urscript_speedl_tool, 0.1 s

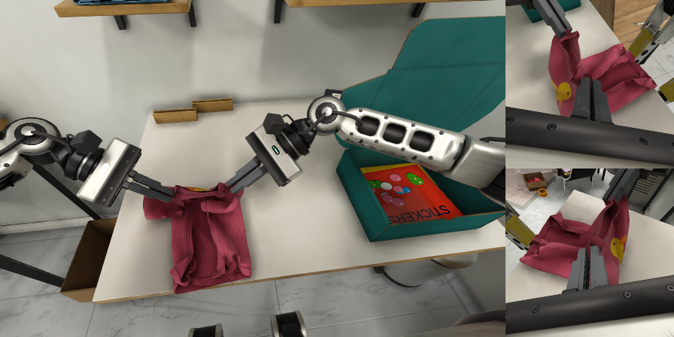R -34 347 248, -78 55 -31, -54 -32 78, 5. L -167 350 227, 83 55 -12, -34 32 -89, 3. Base. Head -8 50. Camera 1248, 0 77 64, 100 0 0

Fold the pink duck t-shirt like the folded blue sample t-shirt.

speedl(in_tool([0.005, -0.064, 0.030, 0.19, 0.19, -0.63]), a=5) # right
rq_move(239) # right
speedl(in_tool([0.010, 0.064, 0.027, -0.05, 0.15, 0.66]), a=5) # left
rq_move(255) # left
set_base([0.000, 0.000, 0.00])
set_head([0.00, 0.00])
